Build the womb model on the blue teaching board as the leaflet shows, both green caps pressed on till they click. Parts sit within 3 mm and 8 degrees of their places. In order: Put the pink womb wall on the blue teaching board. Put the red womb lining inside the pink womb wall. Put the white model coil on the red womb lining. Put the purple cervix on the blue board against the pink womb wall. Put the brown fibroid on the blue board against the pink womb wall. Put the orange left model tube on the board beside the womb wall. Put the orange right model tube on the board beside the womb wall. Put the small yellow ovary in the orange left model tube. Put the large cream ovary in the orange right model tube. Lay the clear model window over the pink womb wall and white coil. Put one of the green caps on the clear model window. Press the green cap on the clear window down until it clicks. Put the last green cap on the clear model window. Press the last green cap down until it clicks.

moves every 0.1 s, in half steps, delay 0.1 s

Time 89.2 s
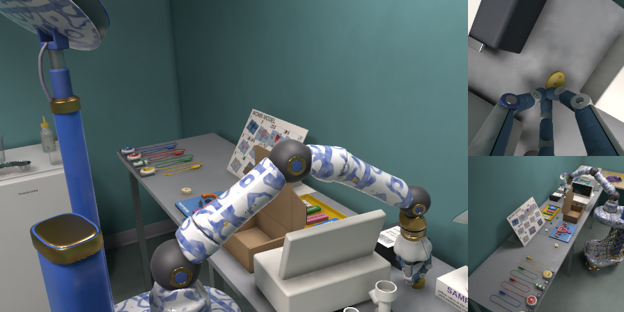C520 R606683509512598518546511412000t500493646i507504647m493505646e525588488

R499462498t500503498
R499472498
hold
hold
hold
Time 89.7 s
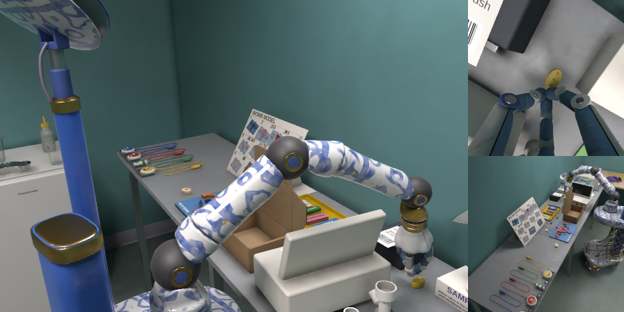C520 R606677508511598517546510412000t500493646i507504647m493505646e523586488

R505496504494492502500i495498498
R511492509489482505500t500496500i501501499m498502500
R514492509489478505500t500484501i512508500m488508501
R513492508489480505500t500478500i519512500m481512501
R512496506489480505500t500480500i518511500
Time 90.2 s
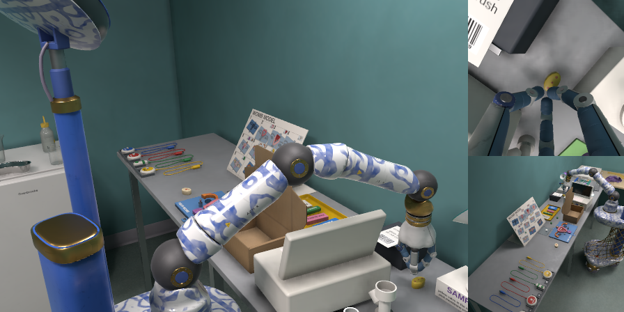C520 R608676510506599512556506418013t500484647i511507646m488508646e526591490

R512502506489482505500t500489500i512506500m489506500
R512508503490484503500i505502500m495502500
R510510500491484501500
R511512502492486503500t500501500
R511512502492488503500m500499500
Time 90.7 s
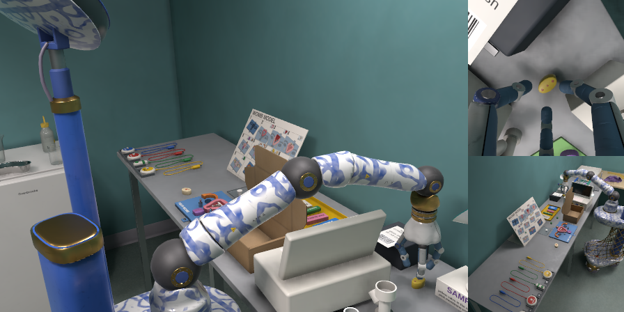C520 R611677510501600503569502428045t500469647i526515647m474516647e531600492

R506508501496492501500
Rt500501500i499499500
hold
hold
R503512500
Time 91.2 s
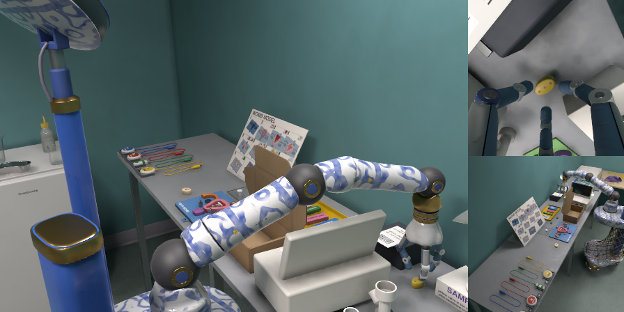C520 R612678511500600500573500431043t500470647i525515647m474515647e533605493

R503524500500498500500
R502528499
R499526498
R498520501
R501512502
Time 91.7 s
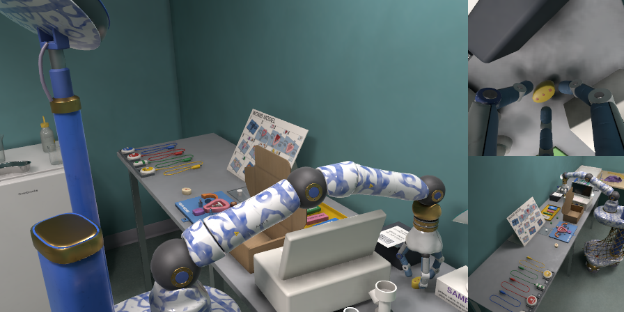C520 R612685510500600500573500432043t500470647i525515647m474515647e534607493

R500504500
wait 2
R500500500
Rt500503500i498499500m503498500
Rt500505500i496498500m505497500
Rt500505500
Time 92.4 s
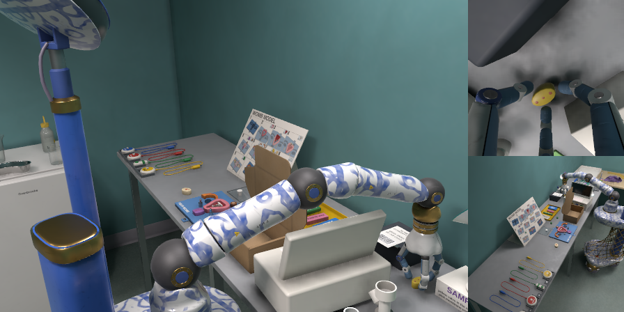C520 R612686511500600500573500432041t500472647i524514647m475515647e534607494

Rt500505500i496497500m505497500
Rt500505500i496497500m505497500
Rt500505500i496497500m505497500
Rt500505500i496498500m505497500
Rt500503499i496498499m504497498
Rt500505497i492496496m508495495
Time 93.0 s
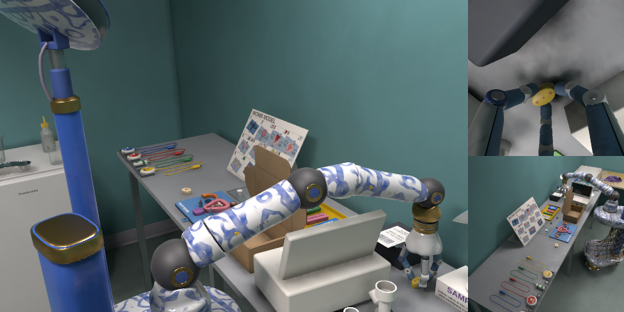C520 R612686511500600500573500432028t500479647i520511647m481511648e534607494

Rt500509496i488493494m512492493
R500498500t500509496i489494494
R500486500m511493495
R499470498i490495495
R495452494i491495496
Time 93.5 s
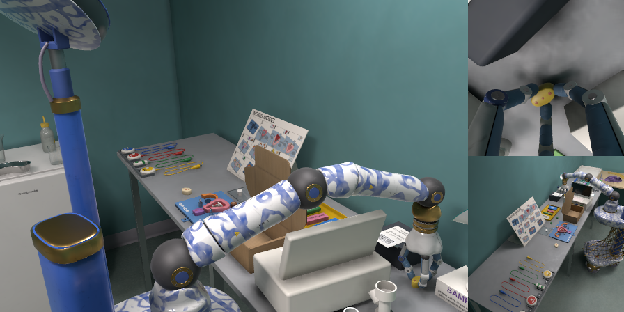C520 R612684511500600500573500432025t500479647i518510646m482510646e534607493

R491438487
R484426472
R478420457
R472420441
R469424431
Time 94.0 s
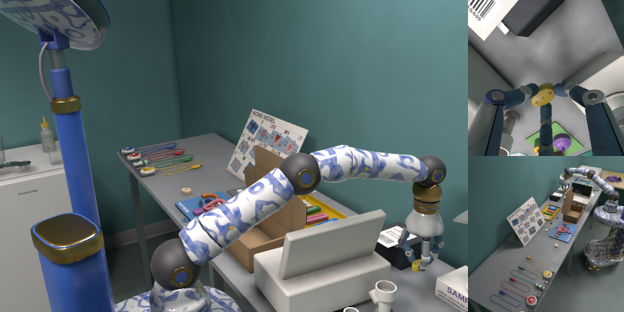C520 R609667505500600500573500432026t500479646i518510646m482510647e529595490

R466426430498490501500
R460428432498478501500
R449426441500462500500
R439424448498446501500
R432424458498430501500
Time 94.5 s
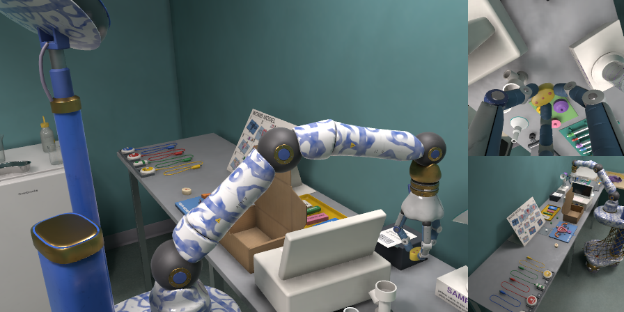C520 R598646487501600500583500445026t500479646i518510646m482510647e516577481

R425428468498418501500
R416432477498410501500
R411436486498406501500
R406442494497404502500
R401448500497404502500
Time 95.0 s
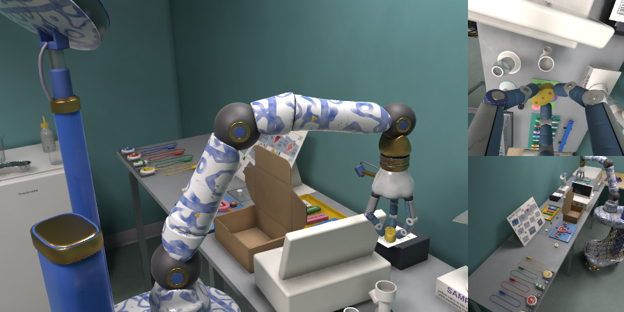C520 R577627478501600500598499519025t500479646i518510646m482510647e494561473

R397458508500404503500
R393468514500402503500
R393478516498402501500
R394484518498404501500
R404492518498412504500
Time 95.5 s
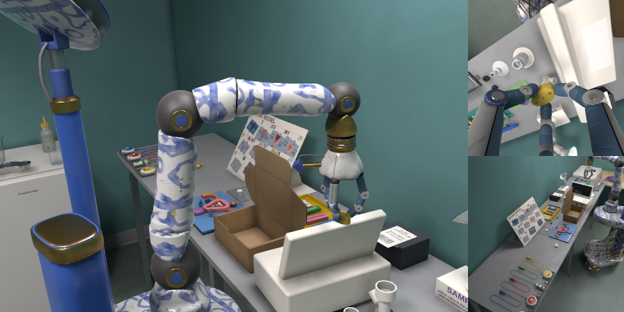C520 R548617481502600500545499589025t500479646i518510646m482510647e466554470

R422498515498424504500
R457500509500454503500
R488500504501484502500
R501500502t500509496i492494496m510493495
hold
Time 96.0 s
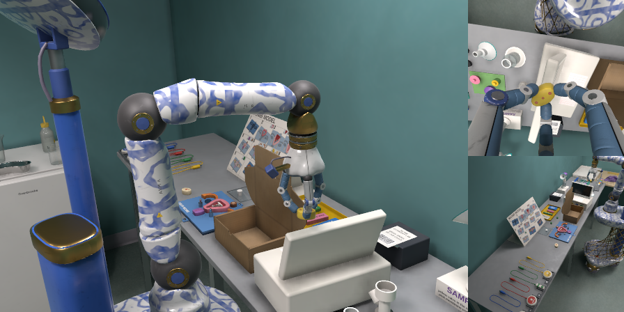C520 R532616484501600500492500600025t500479646i518510646m482511647e451554468

hold
B501504500
B503511500
B505519500
B508526500
